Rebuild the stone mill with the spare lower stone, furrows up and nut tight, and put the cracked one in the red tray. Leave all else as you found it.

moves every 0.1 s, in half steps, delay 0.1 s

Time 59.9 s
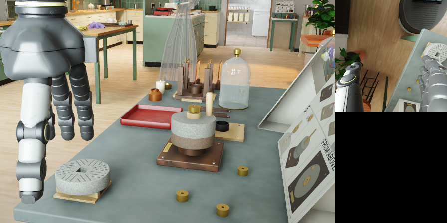C517 R462551365500600500497500600152t500408676i530590678m500590678r470590678e424375385

hold
Ri500503499r500503499
Ri500513494r500513494
Ri500520490r500520490
Ri500528483r500528483
Ri500521485r500521485
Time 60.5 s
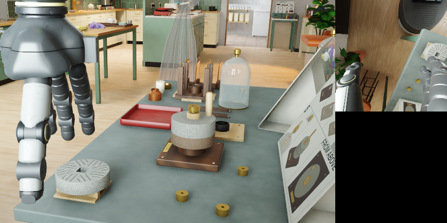C517 R462551365500600500497500600152t500408676i530606671m500590678r470606671e424375385

Ri500511491r500511491
Ri500505496r500505496
Ri500503497r500503497
Ri500507494r500507494
R504490508500512500500t500504500m500497500
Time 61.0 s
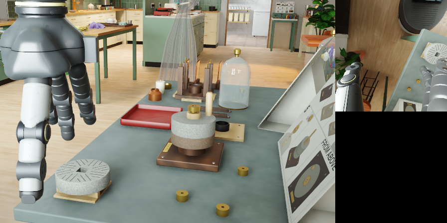C517 R462551365500600500497500600152t500407676i530619662m500590678r470619662e424375385

R512476521500532500500t500507500m500493500
R523470542499554502500t500510500m500490500
R536476566499570502500t500510499m500490499
R545486578500580500500t500510499m500490499
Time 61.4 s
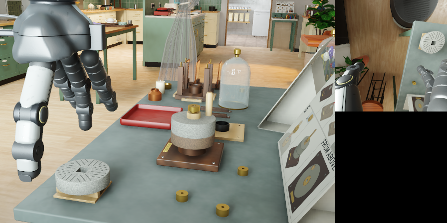C517 R465547370500600500524500597141t500416676i530625657m500581679r470625657e426371390

R547494582500582500500t500508500m500490500
R545498580502582501500t500507500m500490500
R545500583500582500500t500506500m500489500
R545500583500582500500t500507500m500489500
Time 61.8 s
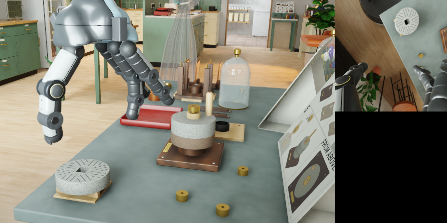C517 R475546387500600500575500567119t500426676i530625657m500568678r470625657e438369408

R545500583500580500500t500507500m500489500
R547500582500580500500t500508500m500489500
R547500582499582502500t500508500m500489500e542508608
R547500582499582502500t500509499m500489500e538510613
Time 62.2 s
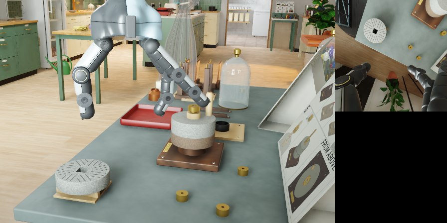C517 R485546404500600500599500513097t500434676i530625657m500554678r470625657e447369426

R545500583500580500500t500509499m500488500e532512611
R545500580498580499500t500509500m500488500
R545500580500582500500t500509500m500488500
R545500583500582500500t500510500m500495500
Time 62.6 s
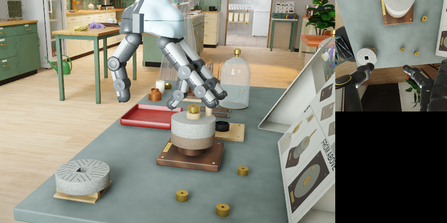C517 R494546421500600500589500455074t500443676i530625657m500540678r470625657e455372450

R545500583498582499500t500510500m500495500
R545500583498582499500t500511500m500496500
R548498583498582499500t500511500
R545500580500580500500t500512500
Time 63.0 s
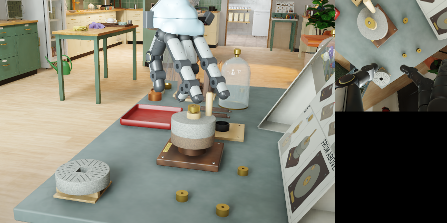C517 R504546438500600500548500412056t500455676i530625657m500534678r470625657e458377473

R546500579500578500500t500507499i500498502m500487497r500498502
R543500577498578499500t500501500i500499500m500500501r500499500
R543500577498576499500t500501500m500503500
R539500571498570499500t500502500i500502498m500506501r500502498
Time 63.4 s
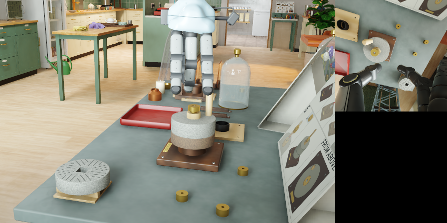C517 R513546455500600500493500400043t500462676i530622659m500529678r470622659e457384495

R531502555500556500500i500503497r500503497e490534567
R521500535501538498500t500502500i500503497r500503497e494526545
R511500516501518498500i500505496r500505496e496510519
Ri500503497r500503497e499502504
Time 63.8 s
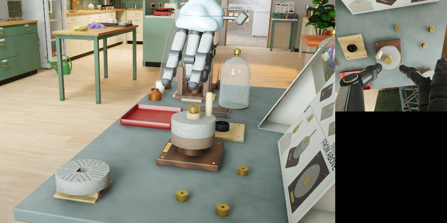C517 R519546465500600500458500409045t500464676i530620661m500532678r470620661e455391510

hold
Ri500505496r500505496
R496506505500502500500t500502500i500505495m500498500r500505495
R491520516500506500500t500504500i500504496m500493499r500504496
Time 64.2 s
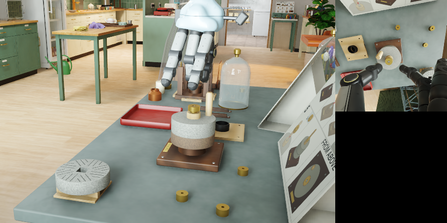C517 R519546465500600500458500409044t500465676i530621661m500532678r470621661e455392510

R487538520500508500500t500501500i500503497m500499500r500503497
R491550516500508500500t500502500i500504496m500498500r500504496
R495554506t500501500i500503497m500502500r500503497
R499554502m500501500
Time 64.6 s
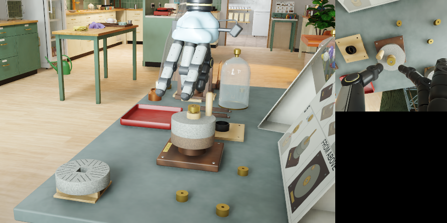C517 R517554469500600500453500412039t500467676i530620661m500529678r470620661e456395512

R500548500i500503497r500503497
R500540500i500506494r500506494
R500526500
R500512500
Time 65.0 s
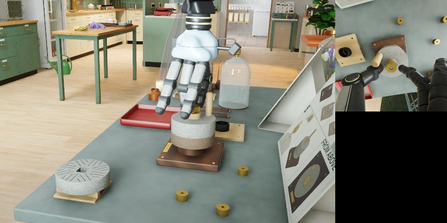C517 R517564469500600500453500412039t500468676i530618663m500530678r470618663e461402511

hold
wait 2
R498500499500498500500t500502500m500498500
R497500500500496500500t500506500m500494500
R500500500500496500500t500509500m500491500
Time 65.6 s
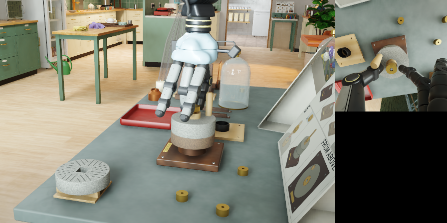C517 R517564469500600500453500412038t500468675i530619662m500530678r470619662e461403510

R500500500500494500500t500501500m500499500
R500500500500492500500t500507498i500504496m500489497r500504496
R500500500500486500500t500516494i500501499m500474489r500501499
R500500500500472500500t500527488i500498502m500459479r500498502
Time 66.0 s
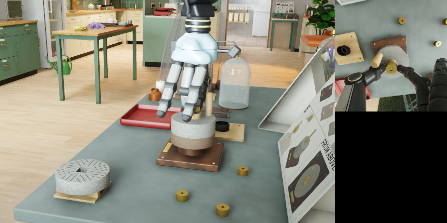C517 R517564469500600500457500410027t500474675i530619662m500524678r470619662e462402510

R500498500500456500500t500527488i500495504m500459478r500495504
R500498500500432500500t500528487i500495504m500457477r500495504e505484474
R500498500500412500500t500528488i500494504r500494504
R500498500500400500500i500495503r500495503
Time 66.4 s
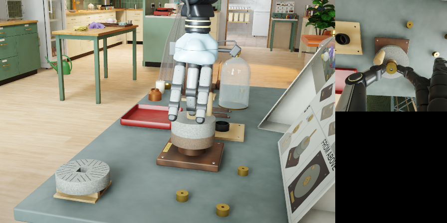C517 R517565469500600500486500401022t500476674i530614666m500522677r470614666e462401506

R500498500502396501500i500497502r500497502
R500498500502392501500
R500498500502392501500
R499498502502392501500e509482444
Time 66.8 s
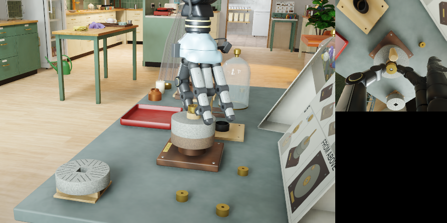C517 R517565468500600499557500418022t500477674i530605672m500522677r470605672e464396495

R500500503502390501500
R500500503502390501500
R499498502502390501500
R499500502502392501500
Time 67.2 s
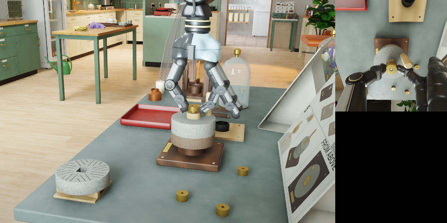C517 R517564468500600499598500483022t500477674i530606672m500522677r470605672e466392484

R499500502502392501500e506494448
R499500504502390501500
R499500504502390501500
R498500503502390501500
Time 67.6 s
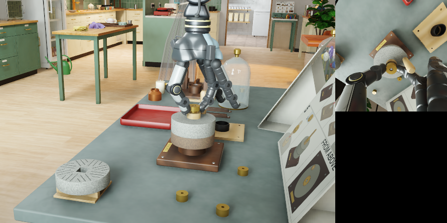C517 R517564468500600500582500557022t500477675i530606672m500522677r470606672e467391472

R498500503502390501500
R498500503500390500500
R498500503500390500500e503502460
R498500503500390500500
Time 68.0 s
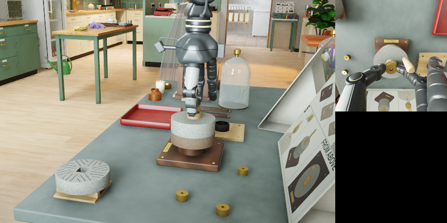C517 R517564468500600500517500598022t500476675i530606672m500521677r470606672e468391461

R498500503502390501500
R496500502502404501500
R496500502500424500500
R496500502500454500500
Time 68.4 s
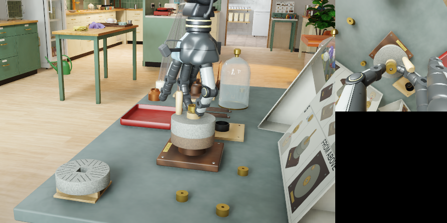C517 R517564468500600500445500584022t500476675i530606672m500521677r470606672e468392451

hold
hold
hold
hold
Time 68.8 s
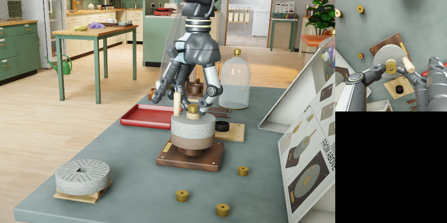C517 R517564468500600500429500570022t500476675i530606672m500521677r470606672e468392449

R498500499t500520492i500502499m500470487r500502499
R498500499500504500500t500506498i500501500m500491497r500501500
R498500499500510500500t500499500m500499500
R498500499500516500500m500500499
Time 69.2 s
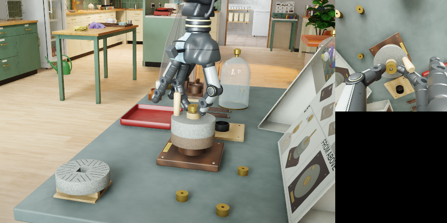C517 R517564468500600500430500572024t500475675i530607671m500522677r470607671e468392449

R498500499500528500500t500499500
R498500499500546500500m500500499
R500500500500572500500t500497500m500502500
R500500500500596500500t500496499m500503500
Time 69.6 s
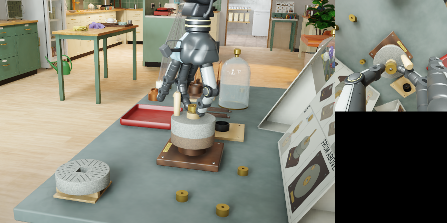C517 R517564468500600500451500587028t500473675i530605672m500524677r470605672e468391451

R500500500500608500500m500503500
R500498500500610500500t500498500i500506496r500506496
R500498500498608499500t500499501i500512491m500502501r500512491e496498559
R500500500498608499500t500499501i500510493m500502501r500510493
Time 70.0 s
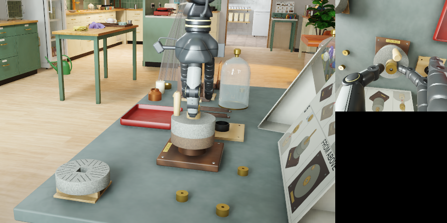C517 R517564468500600501525499597034t500470675i530608670m500527677r470608670e468390460

R500500500500608500500i500513490r500513490
R498500499500608500500
R500500497499608502500i500509492r500509492
R499500502499610502500i500505496r500505496e495508564
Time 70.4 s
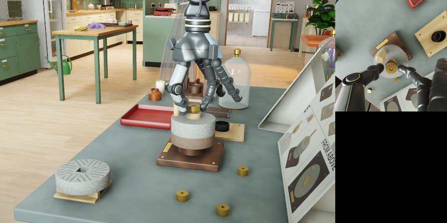C517 R517564468500600500586500550036t500469675i530620661m500529678r470620661e467390471

R502500501498610499500i500504496r500504496
R500500500498608499500
R500500500500608500500
R500500503500608500500
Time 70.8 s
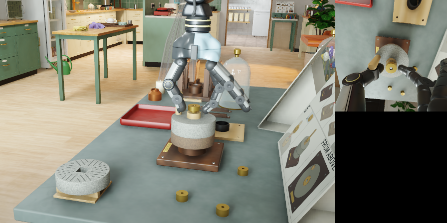C517 R517564468500600500596500474037t500469676i530624657m500529678r470624657e466392482

R500500503498608499500
R500500503497608500500
R500500503499608502500e488526570
R503500502500606500500t500500501
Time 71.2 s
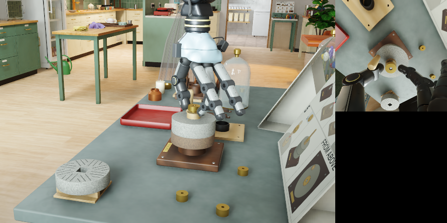C517 R517564468500600500550500413037t500469676i530625657m500529678r470625657e465395494

R502500501498602499500
R503498500498600499500
R504500501499598502500
R503500500499596502500e490532554
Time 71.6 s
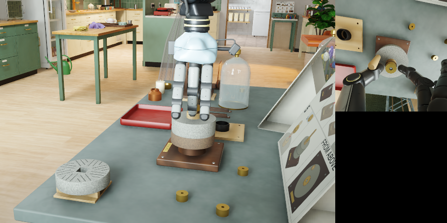C517 R517564468500600501479501402037t500468677i530625657m500529678r470625657e462400505

R504500498499594502500
R501500498498594499500t500499499
R502500497498592499500e489532542
R501500496500592500500e488538546
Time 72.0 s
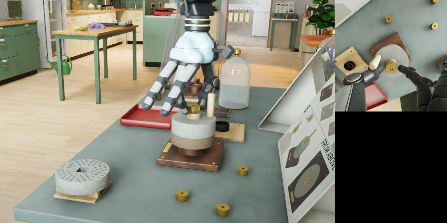C517 R517564469501600500422501438036t500469676i530625657m500529678r470625657e460405515

R502500497500590500500
R501500496499582502500t500498500e493528530
R499500494499570502500
R500500493500548500500
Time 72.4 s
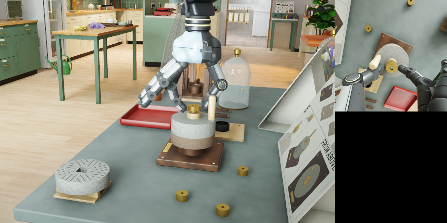C517 R517564469500600500400500494037t500468676i530625657m500529678r470625657e458412523

hold
hold
hold
hold
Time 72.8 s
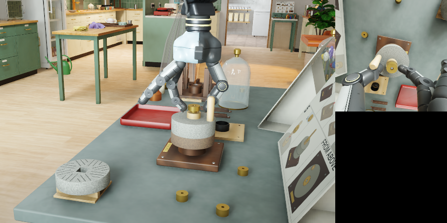C517 R518564469501600500400501509037t500468676i530625657m500529678r470625657e457413525

R496502495t500501500m500499500
R496504495499496502500t500504500m500495500
R498504496499490502500t500508500m500492500
R497502498502484501500t500511500m500496500e502502497
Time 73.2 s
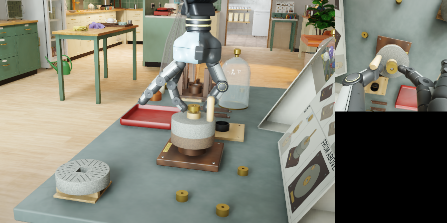C517 R518564469500600500400500508034t500469676i530625657m500527678r470625657e457413525

R498500496502472501500t500502499i500499501m500496498r500499501
R498500496500456500500t500508496i500495505m500482493r500495505e507484480
R498500499500434500500t500518491i500493506m500466484r500493506e516462452
R498500499500418500500t500525488i500493506m500459478r500493506
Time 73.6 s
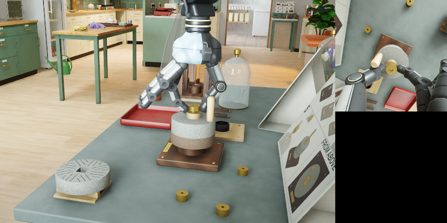C517 R517564468500600500401500483024t500475675i530623659m500522677r470623659e458412523

R501498498500408500500i500492506m500461480r500492506
R500498500500406500500t500527488i500492506m500459479r500492506
R500498500502406501500i500492506r500492506
R500498500502406501500i500492505r500492505
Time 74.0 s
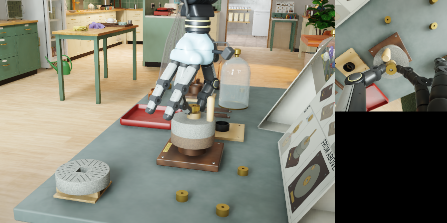C517 R517565468500600500432500426022t500476674i530613667m500521676r470613667e461405513

R500498500500404500500i500492505r500492505
R500498500500402500500
R498498499502402501500i500494504r500494504
R498498499502400501500
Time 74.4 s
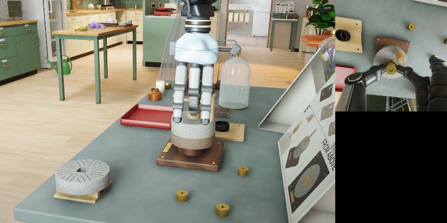C517 R517564468500600499496500400022t500476674i530604672m500521677r470604672e463399504

R498498499502398501500e508480449
R498498499502394501500i500500499r500500499
R498500499502392501500
R498500499502392501500i500500499r500500499
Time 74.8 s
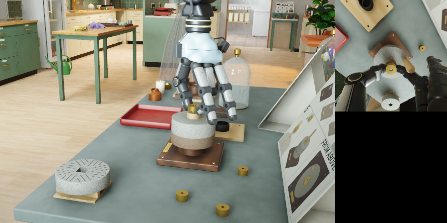C517 R517564468500600500565500424022t500476674i530600674m500521677r470600674e465395493

R498500499502392501500i500496502r500496502
R498500499502390501500i500494503r500494503
R498500499502390501500
R498500499502390501500
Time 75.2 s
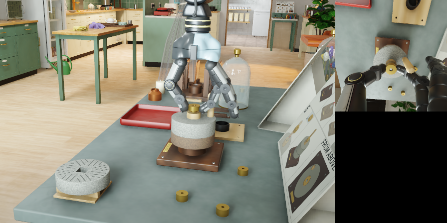C517 R517564468500600500600500492022t500476674i530597676m500521677r470597676e466392481

R498500499500390503500
R498500499499390502500e505498456
R498500499500390500500
R498500499500390500500
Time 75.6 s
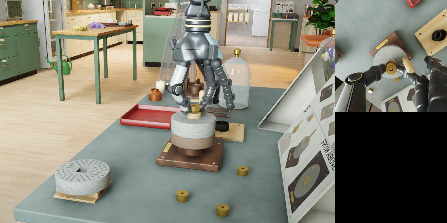C517 R517564468500600500576500565022t500476674i530595676m500521677r470595676e467391470

R498500499502390501500
R498500499499390502500e503502455
R500500500500390500500
R500500500500388500500
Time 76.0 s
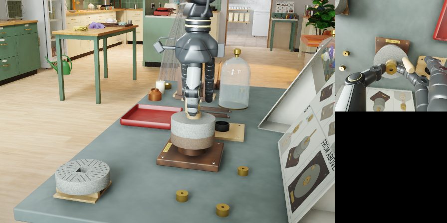C517 R517564468500600500508500600022t500476674i530595676m500521677r470595676e468391459

R500500500500390500500e503506452
R500500500500404500500
R500500500500426500500
R500500500500454500500
